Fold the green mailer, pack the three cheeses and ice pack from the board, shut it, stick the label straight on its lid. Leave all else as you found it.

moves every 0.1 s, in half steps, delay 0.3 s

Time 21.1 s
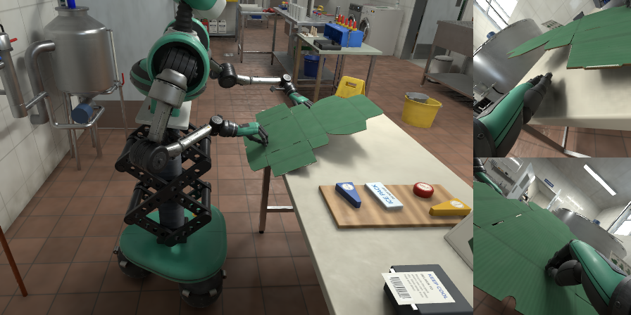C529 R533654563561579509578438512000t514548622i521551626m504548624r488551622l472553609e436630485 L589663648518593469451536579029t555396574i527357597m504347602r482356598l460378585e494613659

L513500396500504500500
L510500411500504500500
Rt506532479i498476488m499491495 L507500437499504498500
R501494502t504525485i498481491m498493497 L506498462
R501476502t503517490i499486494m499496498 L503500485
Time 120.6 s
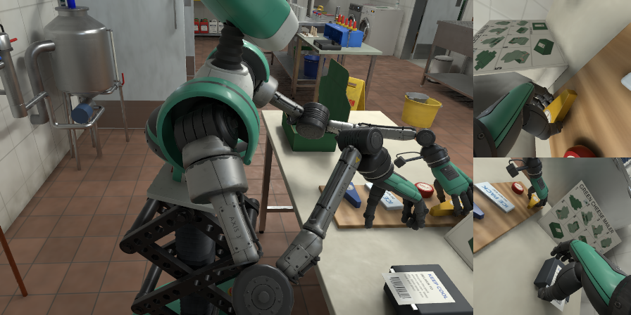C529 R586615394502599486599500517075t515502625i521591626m504592625r487592622l472592608e514612342 L664647450540591509477500597036t515480624i521429625m504427625r487426621l472431610e566604505

L504400525500504500500
L506404541500508500500
R501500504 L502424554500510500500
R507500520 L492452562500510500500
R514498537 L479474564500510500500
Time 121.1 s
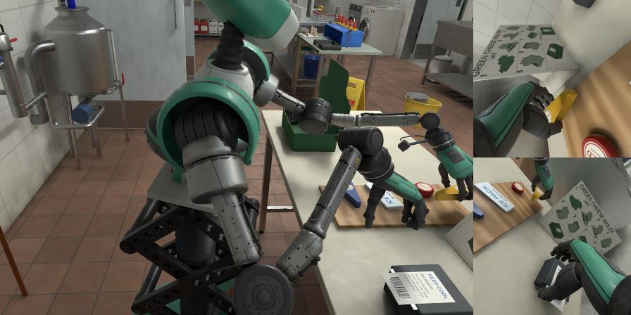C529 R586615394502599486599500517075t515502625i521591626m504592625r487592622l472592608e514612342 L664629453540591509479500598037t516479624i521429625m504427625r487426621l472431610e569598509

R520498558 L461488568500510500500
R527498575 L448490570500508500500
R532500587 L434490571501508502500
R532500591 L423492574501508502500
R531500590 L415492576501510502500
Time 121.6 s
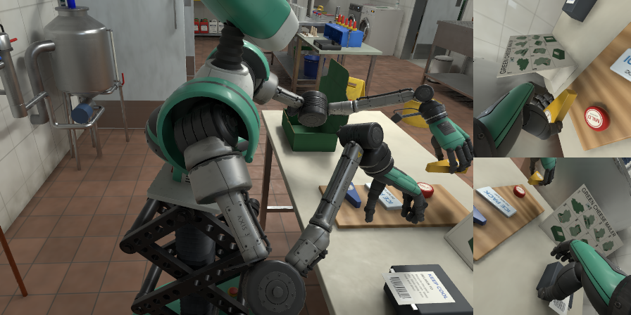C529 R590615403502599486599500517075t515502625i521591626m504592625r487592622l472592608e524614350 L659620469541591505488500599037t516479624i521429625m504427625r487426621l472431610e565601523

R530498585 L409494575501510502500
R529502581 L405492573501508502500
R529508581 L404494572500508503500
R529514584e535490559 L404494569500508503500
R532520587e540472545 L406496565500508503500
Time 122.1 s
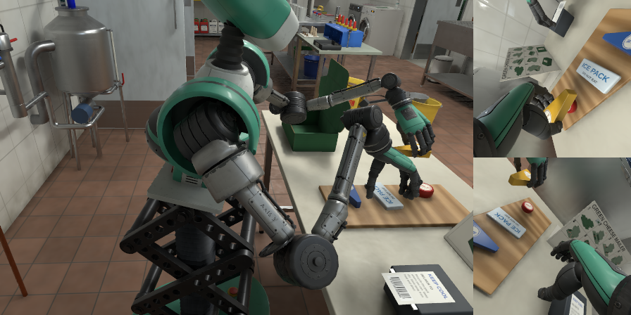C529 R598616426502599486599501517075t515502625i521591626m504592625r487592622l472592608e539613368 L638618488542591502495500600037t516479624i521429625m504427625r487426621l472431610e549607544

R532522587e544454531 L412498560501506502500
R531524582e545446529 L420498554501506502500
R528524572e534462537 L430498547
R525522562 L439498539500504503500
R518516549 L453498531
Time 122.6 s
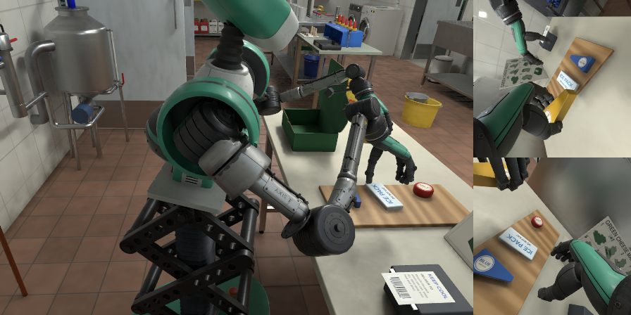C529 R606620448502599485599501517075t515502625i521591626m504592625r487592622l472592608e550605380 L615616505542591499502500600037t516479624i521429625m504427625r487426621l472431610e528606560

R512512536 L467498523501502502500
R506506518 L483498513
hold
hold
Lt499487498m501504499r500501500
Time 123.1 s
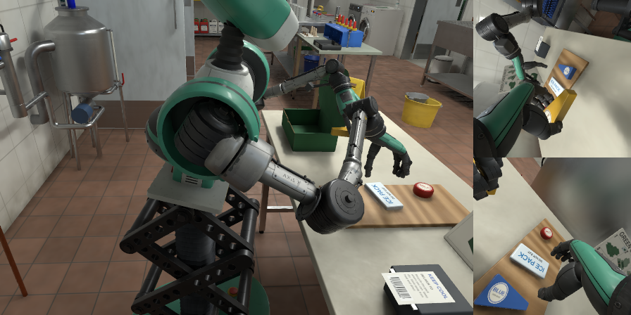C529 R611625461502599486599501517075t515502625i521591626m504592625r487592622l472592608e553602389 L602615514541591498505500600037t516479624i521429625m504427625r487426621l472431610e517607563

R501504502
R517524512500498500500
R530548522
R534564524500498500500
R527566519
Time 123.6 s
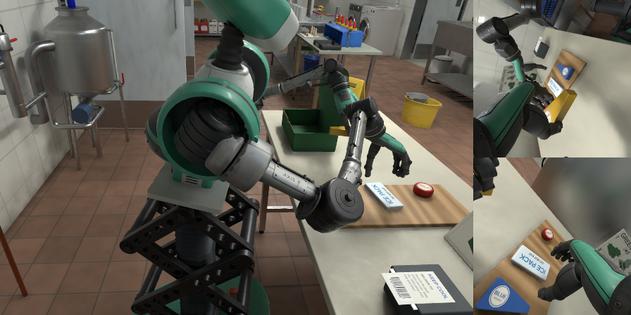C529 R612626462502599486599500517075t515502625i521591626m504592625r487592622l472592608e552602390 L602615514541591498504500600036t515479624i521429625m504426625r487426621l472431610e517607563

R513562510502498499500
R505552504t500502500i500498500m500497500r500497500l500497501
R500540500t500507500i500492500m500491500r500492500l500491501
R500526500t500511500i500489500m500488500r500488500l500488501
R499512498t500511500i500489500m500488500r500488500l500490500
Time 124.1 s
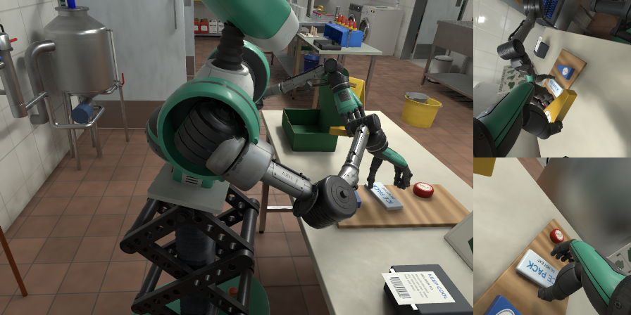C529 R618641466502599486598500519075t515502625i521591626m504591625r487592622l472592608e550606395 L602615514541591498504500600036t515479624i521429625m504426625r487426621l472431610e517607563

R499504498t500510500i500489500m500492500r500488500l500490499
Rt500499500i500500499m501500500r500495500l500498500
Rt500506500i500499500m500500499r500499500
Rt500512499i500498500r500499500
Rt500515499i500495500m500497500
